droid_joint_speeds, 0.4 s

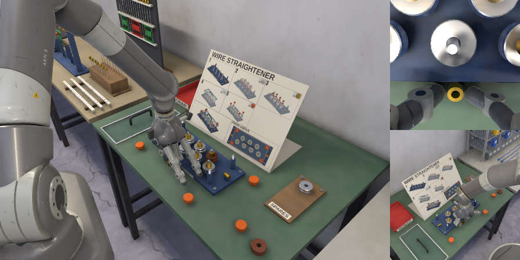R joints -69 45 -35 113 34 42 75, 439 313 24, 0 0 -100, 14 -99 0, 25, tips 0 -25 176, 30 124 157, 0 23 178, -30 125 157. Torso joints 768. Base. Camera 161 -420 725, 37 71 -60, 88 -48 -4

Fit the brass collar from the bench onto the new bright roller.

[0.00, -0.01, 0.00, 0.00, -0.01, 0.01, 0.00, 0.90, 0.000, 0.010, -0.003, 0.000, -0.004, 0.004, 0.000, -0.013, -0.003, 0.000, -0.003, 0.003, 0.000, 0.000, 0.000, 0.000]
